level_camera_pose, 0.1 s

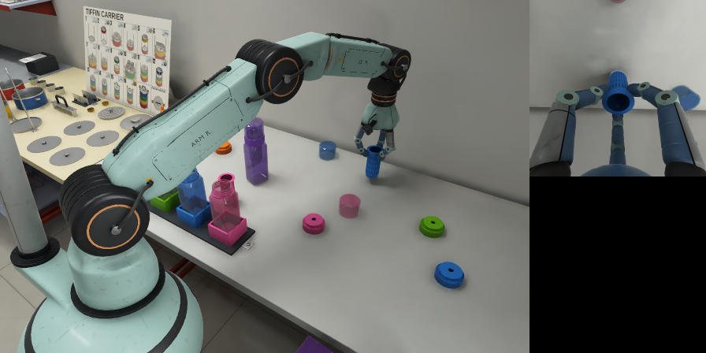R 277 570 874, 0 100 1, -44 -1 90, 30, tips 0 -22 146, 20 12 146, -21 12 146. Base. Camera 671, -3 59 81, 100 5 0
R569642468500600501456499590030t500500500i500500500m500500500 B500500500

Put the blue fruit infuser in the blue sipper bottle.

R560636466500600501456499590016t500512495i484491492m516491493
